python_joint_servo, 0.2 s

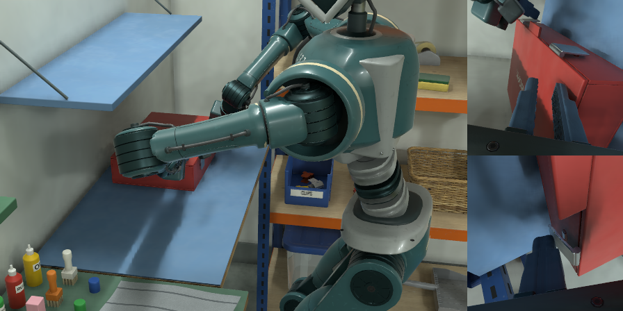R joints 93 48 -125 114 -133 83 -19, 456 -317 57, 36 -49 -79, 93 22 29, 0. L joints 78 30 -114 96 -140 -10 -58, 463 -67 99, 20 -92 -34, -6 33 -94, 17. Torso joints 381. Base. Camera -254 1274 799, 36 -83 -42, -92 -40 0
right.servo_j([1.626, 0.833, -2.177, 1.989, -2.329, 1.454, -0.329])
right.gripper.move(0.000)
left.servo_j([1.367, 0.525, -1.982, 1.676, -2.442, -0.168, -1.009])
left.gripper.move(0.017)
torso.move(0.381)
base.move(0.000, 0.000, 0.000)

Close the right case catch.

right.servo_j([1.613, 0.813, -2.172, 1.953, -2.325, 1.439, -0.335])
left.servo_j([1.366, 0.521, -1.986, 1.672, -2.442, -0.166, -1.008])
left.gripper.move(0.018)
